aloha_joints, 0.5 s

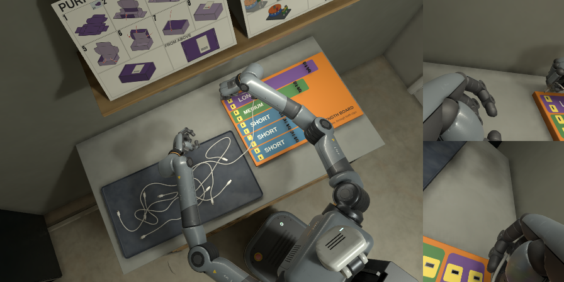R joints 53 49 -29 58 82 -68 -43, 726 -358 60, 6 -4 -100, 70 71 1, 0, tips 14 50 104, 24 42 105, 6 45 64, -14 43 56. L joints 71 23 -52 59 94 -51 36, 703 -98 119, -36 -67 -64, -93 33 18, 9, tips 18 -29 107, 26 -64 109, 6 -43 74, -13 -40 66. Torso joints 591. Base. Camera 327 151 1508, 22 -19 -96, -78 -62 -5
[1.233, 0.409, -0.908, 1.024, 1.638, -0.890, 0.629, 0.09, 0.018, -0.029, 0.107, 0.026, -0.064, 0.109, 0.006, -0.043, 0.074, -0.013, -0.040, 0.066, 0.922, 0.856, -0.501, 1.004, 1.423, -1.184, -0.745, 0.00, 0.014, 0.050, 0.104, 0.024, 0.042, 0.105, 0.006, 0.045, 0.064, -0.014, 0.043, 0.056, 0.591, 0.000, 0.000, 0.000]

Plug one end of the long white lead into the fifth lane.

[1.231, 0.409, -0.909, 1.026, 1.637, -0.888, 0.630, 0.08, 0.018, -0.029, 0.107, 0.025, -0.064, 0.109, 0.006, -0.044, 0.074, -0.013, -0.040, 0.067, 0.896, 0.899, -0.480, 1.094, 1.426, -1.211, -0.695, 0.00, 0.020, 0.060, 0.098, 0.023, 0.033, 0.097, 0.006, 0.045, 0.063, -0.013, 0.043, 0.056, 0.591, 0.000, 0.000, 0.000]
